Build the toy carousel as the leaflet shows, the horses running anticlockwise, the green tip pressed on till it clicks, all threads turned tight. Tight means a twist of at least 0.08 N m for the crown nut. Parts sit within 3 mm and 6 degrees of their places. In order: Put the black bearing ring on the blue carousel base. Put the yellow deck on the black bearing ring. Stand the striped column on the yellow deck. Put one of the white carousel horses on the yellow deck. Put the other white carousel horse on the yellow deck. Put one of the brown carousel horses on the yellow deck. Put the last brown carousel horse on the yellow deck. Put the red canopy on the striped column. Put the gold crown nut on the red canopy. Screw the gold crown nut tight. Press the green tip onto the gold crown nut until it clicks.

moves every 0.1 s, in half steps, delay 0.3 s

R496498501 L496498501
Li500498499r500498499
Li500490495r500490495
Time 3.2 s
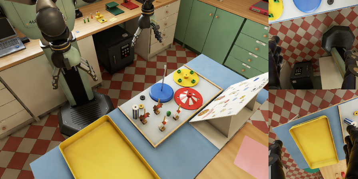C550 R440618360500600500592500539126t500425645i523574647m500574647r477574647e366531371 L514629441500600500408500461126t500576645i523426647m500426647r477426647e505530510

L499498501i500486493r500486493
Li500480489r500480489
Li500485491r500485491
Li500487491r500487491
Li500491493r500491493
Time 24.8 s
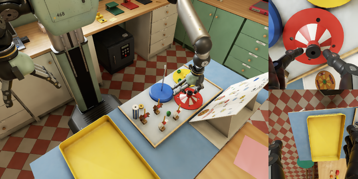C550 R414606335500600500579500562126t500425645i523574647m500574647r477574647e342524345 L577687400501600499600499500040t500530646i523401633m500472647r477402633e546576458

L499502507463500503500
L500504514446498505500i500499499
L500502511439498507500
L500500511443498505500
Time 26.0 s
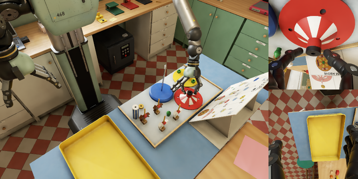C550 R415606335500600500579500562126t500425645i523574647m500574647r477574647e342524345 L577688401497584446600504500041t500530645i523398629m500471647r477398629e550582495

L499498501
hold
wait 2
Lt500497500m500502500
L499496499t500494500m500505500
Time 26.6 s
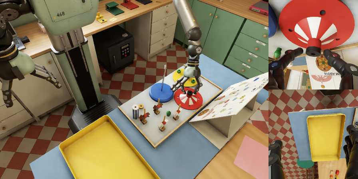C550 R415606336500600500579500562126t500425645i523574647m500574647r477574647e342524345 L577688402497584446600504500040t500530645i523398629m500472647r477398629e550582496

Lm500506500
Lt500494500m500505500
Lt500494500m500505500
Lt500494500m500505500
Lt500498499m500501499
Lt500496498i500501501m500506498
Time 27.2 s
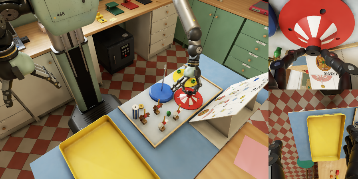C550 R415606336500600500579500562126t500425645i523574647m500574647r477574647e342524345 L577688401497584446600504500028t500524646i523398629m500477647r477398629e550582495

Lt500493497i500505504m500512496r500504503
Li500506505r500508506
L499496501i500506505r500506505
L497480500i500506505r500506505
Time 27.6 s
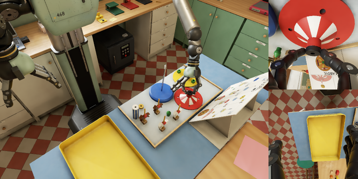C550 R415606336500600500579500562126t500425645i523574647m500574647r477574647e342524345 L577688401497584446600504501025t500522645i523399630m500478647r477399630e550582495

L494460497i500507505r500507505
L486436491i500507505
L478416483i500507504r500506504e503462514
L469402480i500507504r500506504e503456514
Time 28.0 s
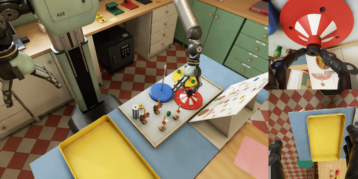C550 R415606336500600500579500562126t500425645i523574647m500574647r477574647e342524345 L577684401497584446600504501025t500522645i523406636m500479647r477407637e550581497

L461400483i500507504r500506504
L453400487i500507504r500503502
L448402492i500507504
L441406502
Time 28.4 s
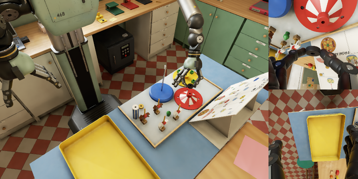C550 R415606336500600500579500562126t500425645i523574647m500574647r477574647e342524345 L571664397497584445600504501025t500522645i523415641m500479647r477414642e551572502

L433414512
L426426525
L422442540
L423468553
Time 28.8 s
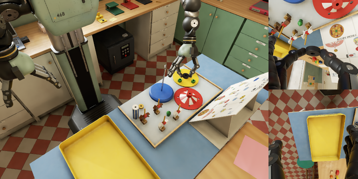C550 R415606336500600500579500562126t500425645i523574647m500574647r477574647e342524345 L558644398497584445600504501025t500522645i523421645m500479647r477415643e549566509

L429490559
L449508548
L469514531
L484512515
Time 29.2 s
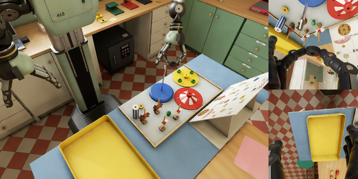C550 R414606336500600500579500562126t500425645i523574647m500574647r477574647e342524345 L542637408498584445600503501025t500522645i523422645m500479647r477415643e545566521

hold
hold
hold
L499506501500500503500
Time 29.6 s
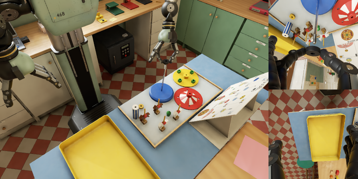C550 R415606335500600500579500562126t500425645i523574647m500574647r477574647e342524345 L538639412497584445600504501025t500522645i523422645m500479647r477415643e543567525

L500516503
L500516503
L501512501
L500508500
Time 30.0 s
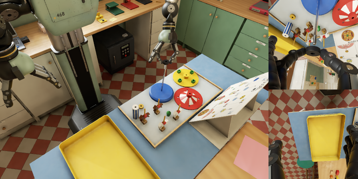C550 R414606336500600500579500562126t500425645i523574647m500574647r477574647e342524345 L538641412496584446600505501025t500522645i523422645m500479647r477415643e543568525

L497506500
hold
L497500503
hold
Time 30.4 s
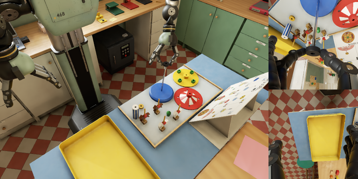C550 R415606336500600500579500562126t500425645i523574647m500574647r477574647e342524345 L539643412496584446600505501025t500522645i523422645m500479647r477415643e544568525

hold
L499516501t500493498m500513496r500499499
L499534501t500492497m500514495e506502492
L499552501r500500499e507504487
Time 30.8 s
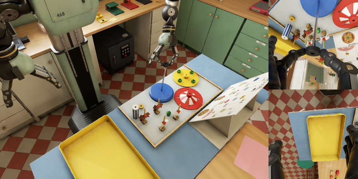C550 R415606336500600500579500562126t500425645i523574647m500574647r477574647e342524345 L539643412496584446600505501025t500522645i523422645m500479647r477415643e543568525

L499564501r500502501e507508485
L499570501t500492498r500504502
L499570501r500505502
L497570503
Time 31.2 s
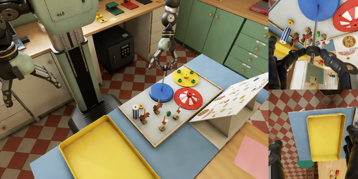C550 R415606336500600500579500562126t500425645i523574647m500574647r477574647e342524345 L539654412496584446600505500024t500522645i523422645m500479646r477416642e545569523

L497568503
L497570503r500502501
L499570501
L499568501
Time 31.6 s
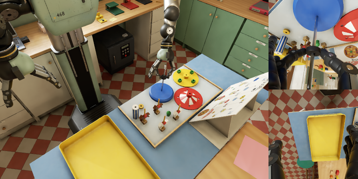C550 R415606336500600500579500562126t500425645i523574647m500574647r477574647e342524345 L539670412496584446600505500024t500522645i523422645m500479646r477421644e546574518

L497564503e507522468
L497552503e506518472
L499536501e504514476
L499524501
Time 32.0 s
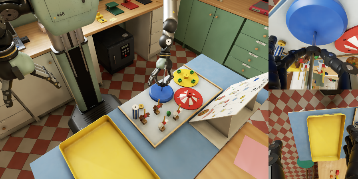C550 R415606336500600500579500562126t500425645i523574647m500574647r477574647e342524345 L539686412496584446600505500024t500522645i523422645m500479646r477422645e548579512

L497518503
hold
L499502501
hold
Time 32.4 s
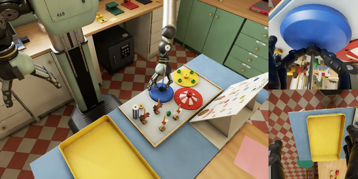C550 R415606336500600500579500562126t500425645i523574647m500574647r477574647e342524345 L539692412496584445600505500024t500522645i523422645m500479646r477422645e548581508

hold
Lt500493498m500510497
Lt500498499m500503499
Lt500501500m500499500
hold
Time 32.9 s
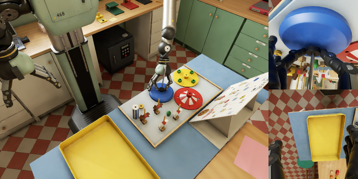C550 R414606336500600500579500562126t500425645i523574647m500574647r477574647e342524345 L539693412496584446600505500024t500522645i523422645m500479646r477422645e548581508

Lt500501500
Lt500502500m500499500
Lt500504500m500497500
Lt500508500i500492496m500494500r500492496
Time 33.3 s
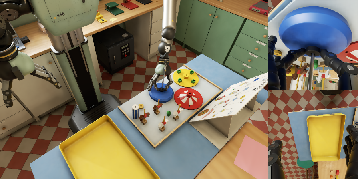C550 R415606336500600500579500562126t500425645i523574647m500574647r477574647e342524345 L539693412496584446600505500027t500523645i523422645m500477646r477422645e548581508

Lt500508500i500486492m500495500r500486492
Lt500508500i500483489m500497500r500484490
L500496503t500506500i500485489r500487491
L499486510t500508500i500489492m500497500r500490493
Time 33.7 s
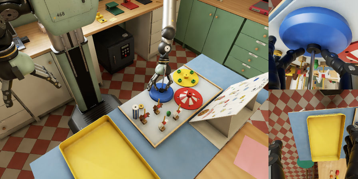C550 R414606336500600500579500562126t500425645i523574647m500574647r477574647e342524345 L538693412496584446600505500037t500528645i523415642m500473647r477416642e548581508

L497474520t500505500i500493494m500496500
L500466528t500501500r500495497
L501462533i500499499r500496497
L518462538i500496496
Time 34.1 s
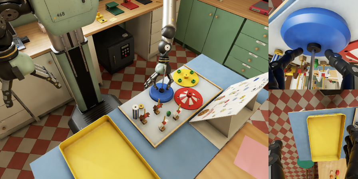C550 R415606335500600500579500562126t500425645i523574647m500574647r477574647e342524345 L538690415496584446600505501047t500535645i523399630m500470647r477402633e548580512

L541464541i500496496
L560468550t500499500i500496496r500499499
L573474554
L582480554
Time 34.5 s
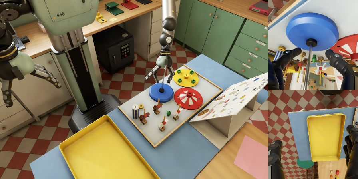C550 R414606336500600500579500562126t500425645i523574647m500574647r477574647e342524345 L543682423496584445600505501048t500535645i523400632m500468647r477398630e544576522

L584488552
L590496549
L587506546500500497500
L580518539
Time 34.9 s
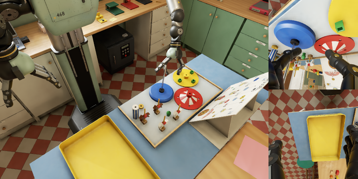C550 R415606336500600500579500562126t500425645i523574647m500574647r477574647e342524345 L561678434496584445600505500048t500534645i523400632m500468647r477398629e540573531

L569528530
L547530519
L524526510
L508514503
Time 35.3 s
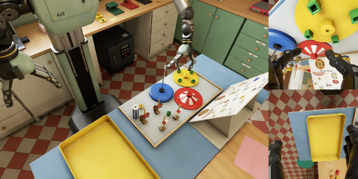C550 R415606336500600500579500562126t500425645i523574647m500574647r477574647e342524345 L579682443496584445600505500048t500534645i523400632m500468647r477398629e542574528

hold
hold
hold
hold
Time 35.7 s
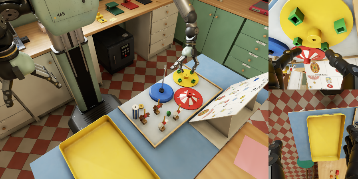C550 R415606336500600500579500562126t500425645i523574647m500574647r477574647e342524345 L582686444496584445600505500048t500534645i523400632m500468647r477398629e543576525

hold
hold
L499496499
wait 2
L497498500
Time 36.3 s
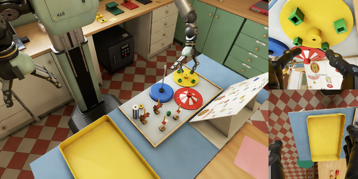C550 R415606336500600500579500562126t500425645i523574647m500574647r477574647e342524345 L582686444497584445600504500048t500534645i523400632m500468647r477398629e543576525

hold
L497506500e506498489
L497518500
L497528500500502500500
L496536504
L496532501
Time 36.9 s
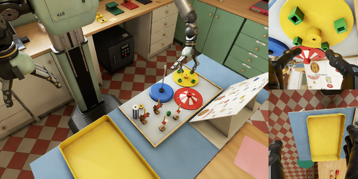C550 R415606336500600500579500562126t500425645i523574647m500574647r477574647e342524345 L582687443497584445600504500048t500534645i523400632m500468647r477398629e544576524

L497524503
L499514501
L499504499
L497500500
